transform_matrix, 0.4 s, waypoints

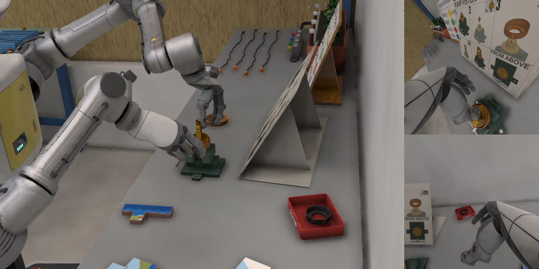R 607 -219 1017, 28 51 -81, 87 -50 -1, 48, tips 11 7 134, 16 95 136, 7 47 80, -11 43 71. L 643 31 960, -9 -17 -98, -45 -87 20, 41, tips 15 -26 133, 26 -83 135, 7 -83 135, -11 -44 71. Base. Camera 754 -1181 1557, -10 88 -46, 99 7 -7
right matrix: 0.410 0.868 0.281 0.607 0.702 -0.497 0.509 -0.219 0.582 -0.011 -0.813 1.017; gripper: 0.048; thumb: 0.011 0.007 0.134; index: 0.016 0.095 0.136; middle: 0.007 0.047 0.080; ring: -0.011 0.043 0.071
left matrix: 0.886 -0.455 -0.093 0.643 -0.464 -0.869 -0.173 0.031 -0.002 0.197 -0.980 0.960; gripper: 0.041; thumb: 0.015 -0.026 0.133; index: 0.026 -0.083 0.135; middle: 0.007 -0.083 0.135; ring: -0.011 -0.044 0.071
base: 0.000 0.000 0.000

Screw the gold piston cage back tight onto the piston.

right matrix: 0.410 0.868 0.282 0.607 0.703 -0.497 0.509 -0.219 0.581 -0.010 -0.814 1.017; index: 0.016 0.095 0.135; middle: 0.007 0.048 0.079; ring: -0.011 0.044 0.071
left matrix: 0.945 -0.324 -0.039 0.606 -0.327 -0.939 -0.110 0.041 -0.001 0.117 -0.993 0.963; gripper: 0.050; thumb: 0.013 -0.017 0.134; ring: -0.011 -0.044 0.070
